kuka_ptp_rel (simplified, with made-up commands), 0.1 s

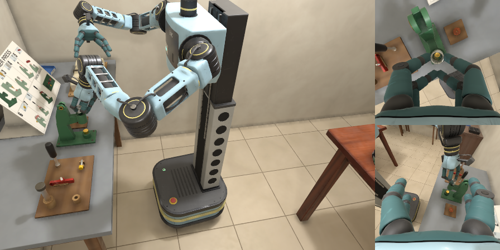R joints 34 57 -20 111 122 -80 25, 421 -141 1103, -7 89 -46, 98 16 15, 112, tips 19 -66 131, 19 66 131, -19 66 131, -19 -66 131. L joints 68 32 -75 107 -121 83 -49, 493 39 950, 31 -18 -93, -51 -86 0, 19, tips 18 17 130, 19 -18 131, -19 -6 127, -19 5 126. Torso joints 717. Base. Camera 352 908 1574, -25 -71 -66, -95 30 4

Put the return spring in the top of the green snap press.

R: PTP_REL {A1 0.05, A2 -0.04, A3 -0.04, A4 -0.03, A5 -0.03, A6 -0.01, A7 0.03}
L: PTP_REL {A1 0.04, A2 -0.06, A3 0.00, A4 -0.20, A5 0.09, A6 0.00, A7 -0.17}
L: GRIP(4.5)
